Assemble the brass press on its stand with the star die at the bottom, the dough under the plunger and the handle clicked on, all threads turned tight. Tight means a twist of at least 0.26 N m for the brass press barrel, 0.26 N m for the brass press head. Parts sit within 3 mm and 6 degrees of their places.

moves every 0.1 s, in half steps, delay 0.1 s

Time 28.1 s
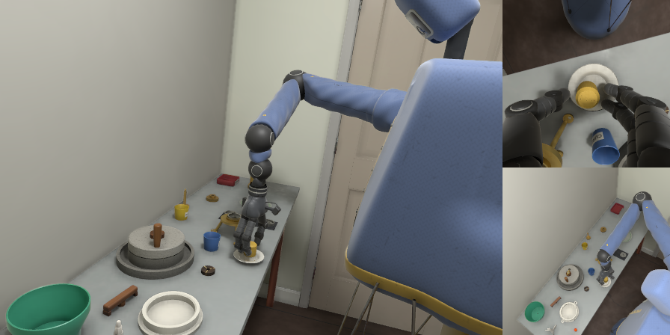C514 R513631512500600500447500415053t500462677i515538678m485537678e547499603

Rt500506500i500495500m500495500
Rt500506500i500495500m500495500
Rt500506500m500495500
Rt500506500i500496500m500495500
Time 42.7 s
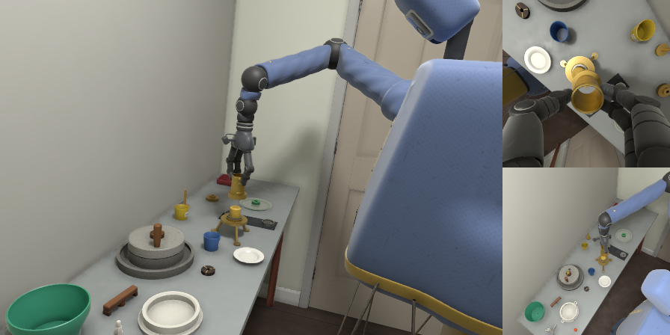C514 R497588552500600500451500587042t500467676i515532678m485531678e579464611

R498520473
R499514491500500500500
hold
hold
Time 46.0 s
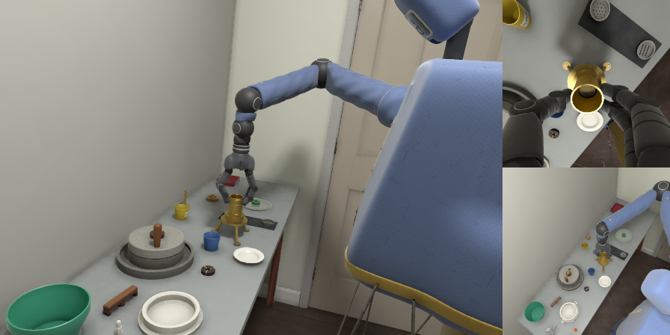C514 R496605548500600500600500504042t500467676i515532678m485530678e572485615

R502498496500598500500
R502498496500598500500e506516507
R502498496500598500500
R502498496500598500500
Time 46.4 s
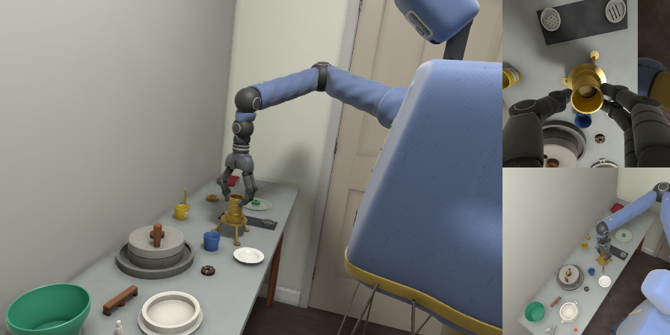C514 R496605549500600500583500444042t500467676i515532678m485530678e573487616

R502498496500598500500e506518507
R502498496500598500500
R502498494500598500500e503516503
R502498494500598500500
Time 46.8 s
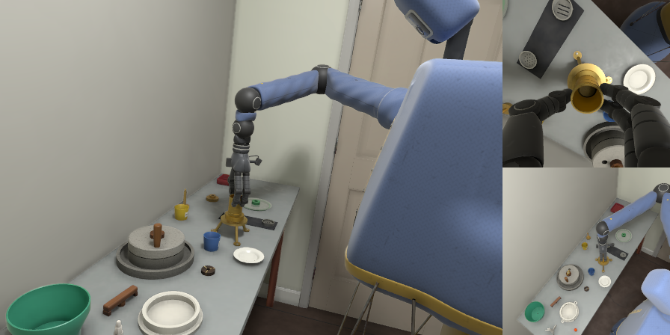C514 R496605549500600500516500401042t500467676i515532678m485530678e574491617

R502498494500596500500e502504501
R502498494500594500500e500480496
R502498494501594498500e499484497
R502498494500596500500
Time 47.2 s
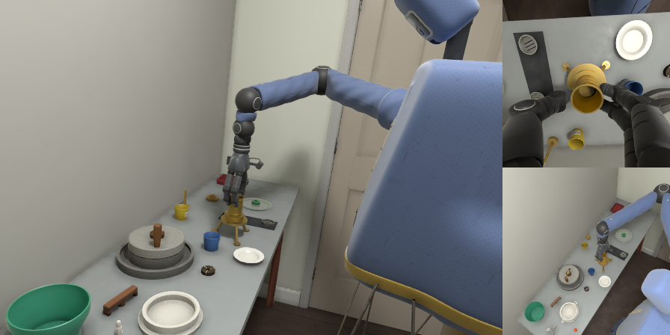C514 R497605549499600500448500414042t500467676i515532678m485530678e573488617

R502498494498598499500e505514504
R502498494498598499500
R502498494500598500500
R500498494500598500500e501518503
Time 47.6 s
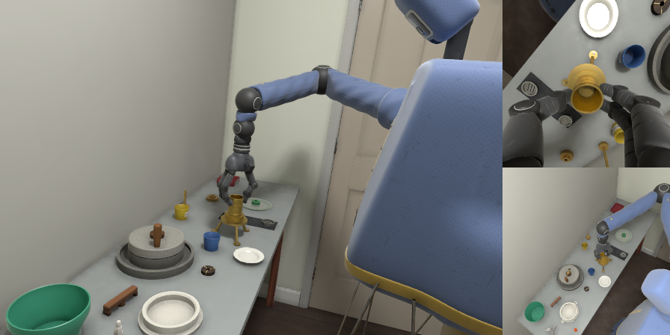C514 R497605549500600500405500470042t500467676i515532678m485530678e574492618

R500498494501592498500e498498499
R500498494501578498500e495464491
R500498494500556500500e495444485
R500498496500528500500
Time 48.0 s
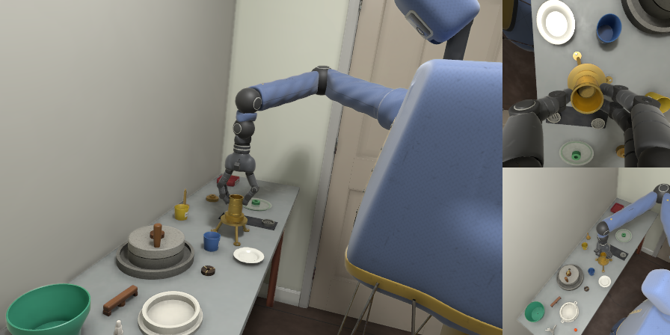C514 R497605549500600500405500531042t500467676i515532678m485530678e573485616

hold
hold
Rt500526491i500478493m500479493
R500500496t500511497i500491498m500491498
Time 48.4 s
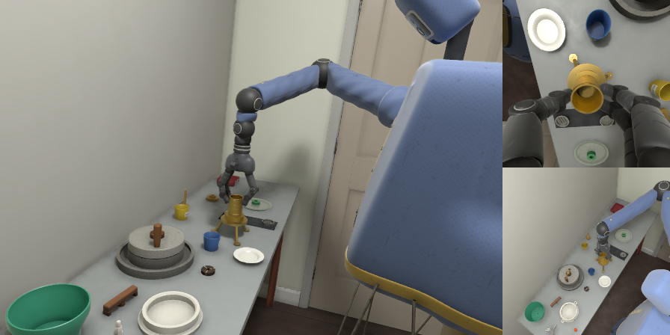C514 R497605549500600500408500538042t500467676i515532678m485530678e573484615

R500500496500496500500t500499500i500501500m500501500
R500500496500492500500t500498500i500502500m500502500e502498501
R502498496498474499500t500498500i500503500m500503500e503492499
R502498494498452499500t500497500i500503500m500503500
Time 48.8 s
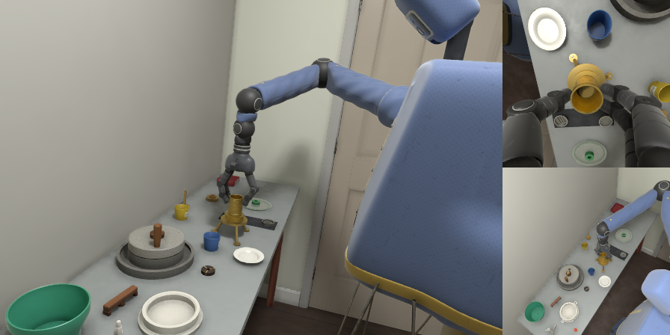C514 R497606549500600500405500531047t500464676i515534678m485533678e573482615

R502498496500428500500m500502500
R501498498502412501500t500499500m500502500e499492497
R501496498500404500500i500501500
R502496496500402500500m500502500e500486496
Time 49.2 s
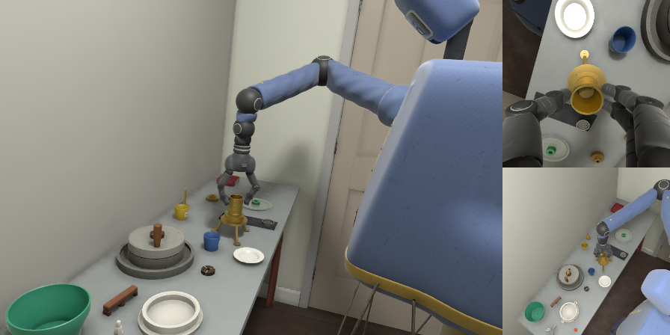C514 R497606549500600500404500471051t500462676i515536678m485535678e572480614

R501496498500402500500t500499500i500501500m500502500
R499496497500402500500e498486495
R501498498500404500500
R501498498499404502500e502486496
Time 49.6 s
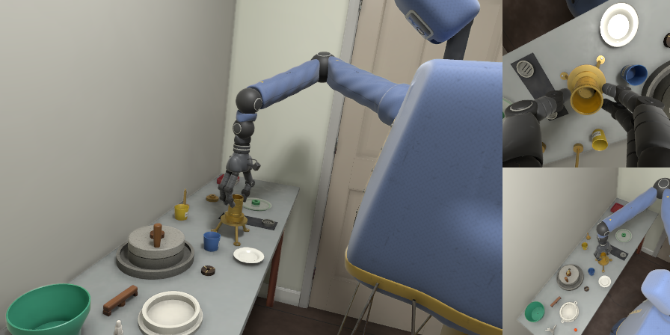C514 R497606549500600500448500415053t500462676i515537678m485537678e572477613

R501498498499404502500
R499496497500404500500e498484495
R499498497500402500500
R499498497502402501500e497484492
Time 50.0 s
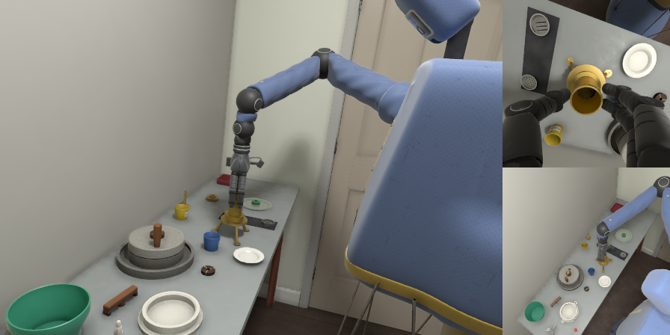C514 R497606549500600500516499401053t500461676i515537678m485537678e571473611

R499498497502402501500
R500496496500404500500e497484492
R502496496500402500500
R499496497499402502500e499484493
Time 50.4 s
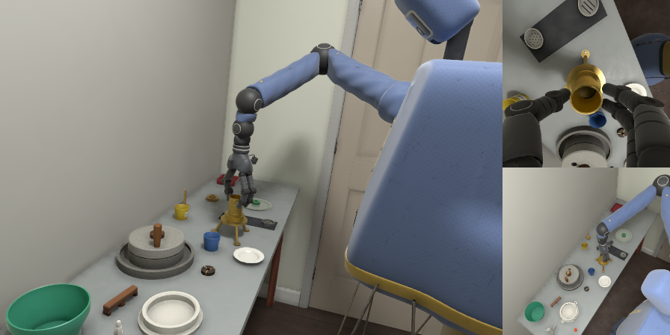C514 R497606549500600500578500437053t500461676i515537678m485537678e570469609

R499496497499402502500
R502498496500404500500
R500498494500404500500e495486491
R500498496500408500500e498492495
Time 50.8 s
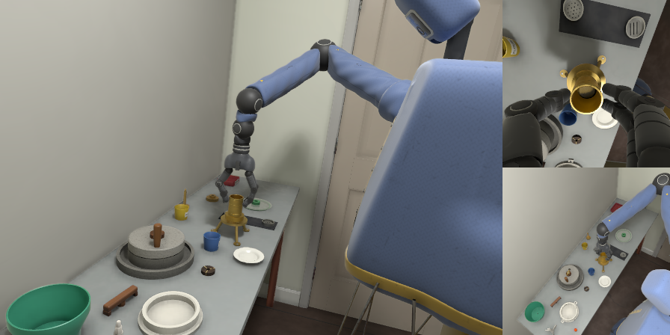C514 R496606548500600500600500503053t500461676i515537678m485537678e569465607

R502496496500420500500e506520511
R502498496500442500500
R503498499500470500500
hold
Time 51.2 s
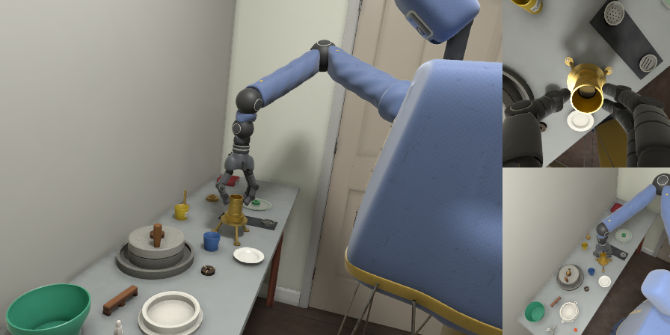C514 R497606548500600500589500545053t500461676i515537678m485537678e569467608

hold
Ri500499500m500499500
R499498497t500504500i500496500m500495500
hold
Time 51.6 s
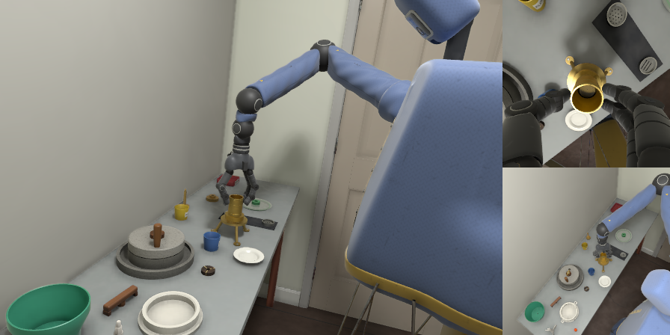C514 R497606548500600500589500546052t500462676i515536678m485536678e569467608

Ri500496500m500495500
Rt500504500i500496500m500495500
Rt500506499i500495499m500495499
Rt500518495i500486496m500486496
Rt500529490i500478493m500478493
Rt500530489i500476493m500476493
R501496498500516500500t500530488i500475492m500475492
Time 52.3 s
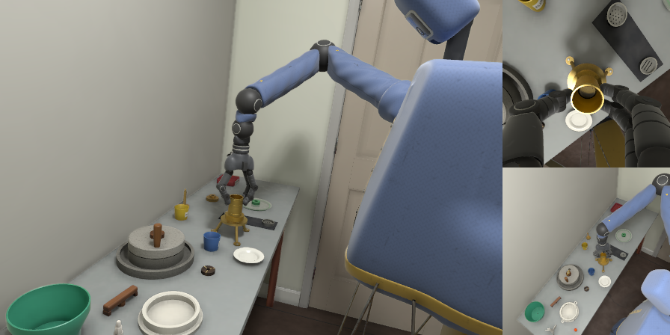C514 R496606548500600500589500546042t500468676i515532677m485531678e569467608

R501496498502540501500
R501496498502566501500
R501496498500586500500i500475493e508520512
R501496498500594500500
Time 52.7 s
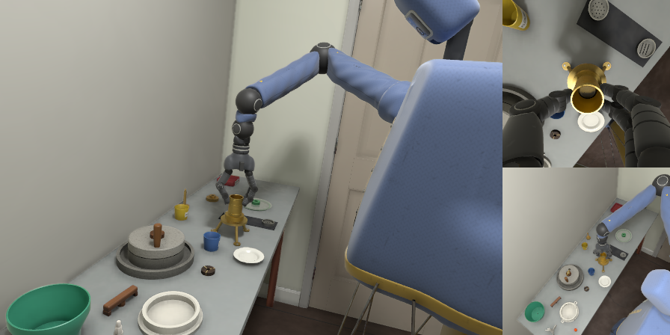C514 R496606548500600500599500512041t500467676i515532677m485531677e570469609

R503496499500596500500
R503496499500598500500e508522512
R503496499500598500500
R503496497501596498500e503518508
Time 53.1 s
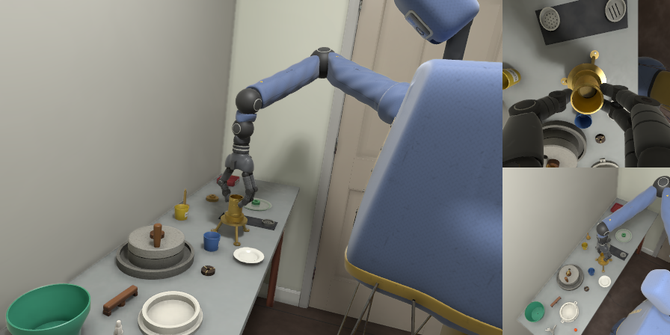C514 R496606549500600500583500444041t500467676i515532678m485531678e571473611

R503496497501598498500
R503496497500596500500e507520509
R505496498500596500500
R505496498501596498500e505518509
